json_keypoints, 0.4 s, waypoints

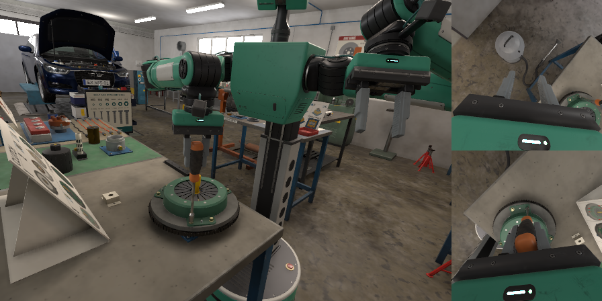R 600 124 238, 0 -1 -100, 84 -54 1, 29. L 502 456 384, 43 21 -88, 42 -91 0, 45. Base. Camera 948 489 445, -74 -59 -33, -64 76 9
{"right": {"points": [599.6, 124.3, 357.6, 579.3, 136.8, 237.4, 620.7, 110.4, 237.7]}, "left": {"points": [450.2, 430.7, 489.4, 516.0, 426.1, 384.0, 488.4, 485.1, 384.3]}, "base": [0.0, 0.0, 0.000]}

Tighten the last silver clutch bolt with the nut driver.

{"right": {"points": [603.4, 119.6, 357.5, 602.9, 128.8, 237.4, 605.3, 108.6, 237.5]}, "left": {"points": [450.4, 431.1, 489.2, 516.2, 426.4, 383.9, 488.6, 485.4, 384.1]}, "base": [-0.1, -0.1, 0.000]}
